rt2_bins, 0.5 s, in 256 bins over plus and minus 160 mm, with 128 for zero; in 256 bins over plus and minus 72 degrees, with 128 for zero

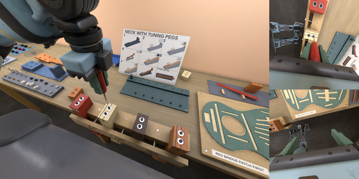R 291 -365 302, 0 0 -100, 0 -100 0, 110. L 348 191 233, -1 1 -100, 100 1 -1, 26. Base. Head 20 48. Camera 189 27 446, 63 23 -74, 34 -94 0

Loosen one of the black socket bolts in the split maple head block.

0 128 128 128 128 128 128 0 128 128 127 127 129 23 255 128 128 128 128 128
